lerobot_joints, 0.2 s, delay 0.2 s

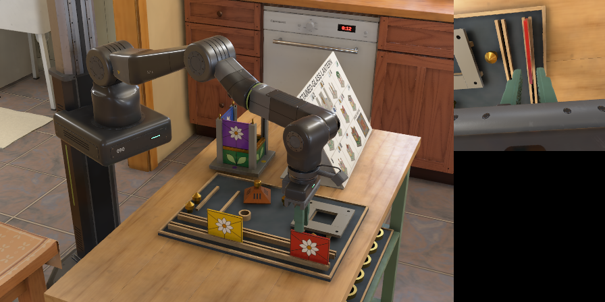R joints -3 82 13 0 86 -19, 838 -18 117, 0 0 -100, 38 -93 0, 20. Torso joints 487. Base. Camera 1669 -991 958, -66 59 -46, 67 74 -1
{"j1.pos": -3.4, "j2.pos": 81.7, "j3.pos": 12.6, "j4.pos": 0.3, "j5.pos": 85.6, "j6.pos": -18.7, "grip.pos": 19, "t1.pos": 487.1, "forward.pos": 0.0, "left.pos": 0.0, "turn_left.pos": 0.0}

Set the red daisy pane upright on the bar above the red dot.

{"j1.pos": -3.4, "j2.pos": 84.0, "j3.pos": 12.9, "j4.pos": 0.3, "j5.pos": 83.1, "j6.pos": -18.8, "grip.pos": 19, "t1.pos": 487.2, "forward.pos": -0.1, "left.pos": 0.2, "turn_left.pos": 0.0}
